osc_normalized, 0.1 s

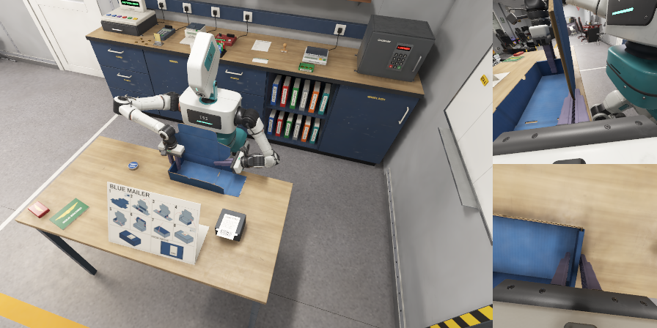R 377 -86 835, 0 0 -100, 0 -100 0, 24. L 290 126 856, 0 -93 -37, -100 -1 1, 3. Base. Camera 1188 551 1952, -64 -18 -75, -30 95 3

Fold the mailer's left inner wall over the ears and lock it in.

[0.008, 0.003, -0.013, 0.000, 0.000, 0.000, 0.89, 0.000, 0.000, 0.000, 0.000, 0.000, 0.000, 1.00, 0.000, 0.000, 0.000]
